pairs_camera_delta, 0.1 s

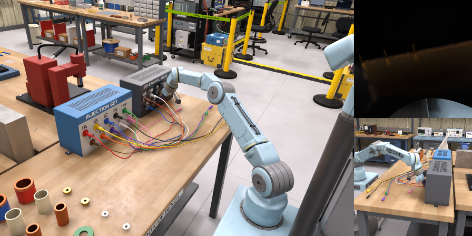R -87 -106 1509, -47 61 64, 51 -40 76, 12. Camera 1596, 6 -87 -50

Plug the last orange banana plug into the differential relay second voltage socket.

position x=-12 y=-4 z=+5 rotation rx=+1.0 ry=-0.6 rz=+0.6 grip=-12
